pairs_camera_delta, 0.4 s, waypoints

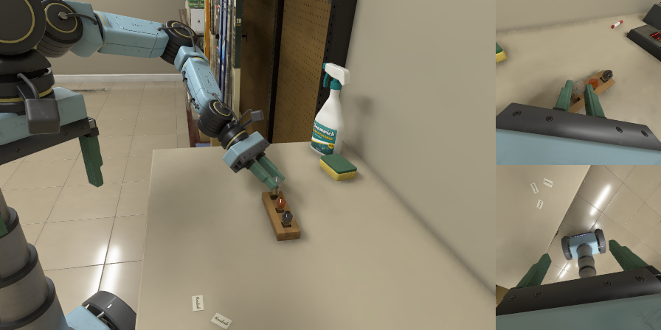R -240 39 411, -4 86 50, -56 40 -73, 110. L 64 37 788, 69 71 -13, -55 40 -73, 24. Camera 492, 4 -86 -50

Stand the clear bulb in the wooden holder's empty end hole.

R: position x=+0 y=+0 z=+0 | L: position x=-1 y=+3 z=+2 rotation rx=+0.0 ry=-0.1 rz=+0.0 grip=-3
